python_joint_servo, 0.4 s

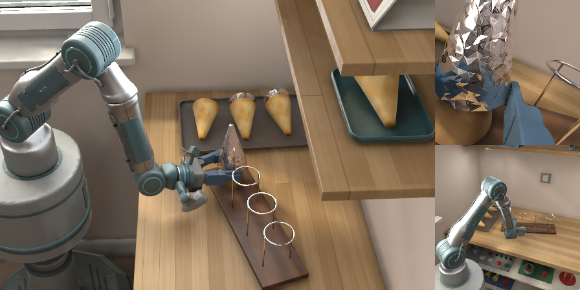R joints 44 39 128 133 68 6, 569 -291 74, 98 -1 -22, 1 -100 7, 82. Torso joints 125. Base. Camera 149 -1480 1291, 22 72 -66, 96 -29 0
arm.servo_j([0.773, 0.672, 2.226, 2.322, 1.180, 0.111])
arm.gripper.move(0.082)
torso.move(0.125)
base.move(0.000, 0.000, 0.000)

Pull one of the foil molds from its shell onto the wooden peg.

arm.servo_j([0.768, 0.693, 2.240, 2.336, 1.202, 0.084])
arm.gripper.move(0.081)
